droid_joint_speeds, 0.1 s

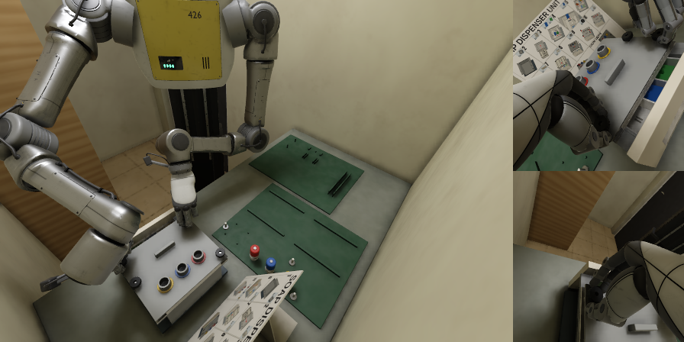R joints 52 31 -59 78 84 -114 -138, 569 -208 136, 0 0 -100, -97 -23 0, 24, tips 15 30 134, 26 70 136, 6 71 136, -11 44 71. L joints 11 1 -61 106 -25 -97 67, 446 -48 134, 0 1 -100, -99 -14 0, 22, tips 15 -31 134, 26 -69 136, 7 -70 136, -11 -43 71. Torso joints 927. Base. Camera 924 49 752, -72 18 -67, 19 98 6

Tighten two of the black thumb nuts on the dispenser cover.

[0.00, 0.00, 0.01, -0.01, 0.02, 0.00, 0.03, 0.80, 0.004, 0.023, 0.001, 0.001, 0.021, 0.001, 0.005, 0.021, 0.000, 0.000, 0.000, 0.000, 0.00, 0.02, 0.00, 0.03, 0.02, 0.01, -0.04, 0.95, 0.002, -0.012, 0.000, 0.001, -0.015, 0.001, 0.000, 0.000, 0.000, 0.000, 0.000, 0.000, -0.001, 0.000, 0.000, 0.00]
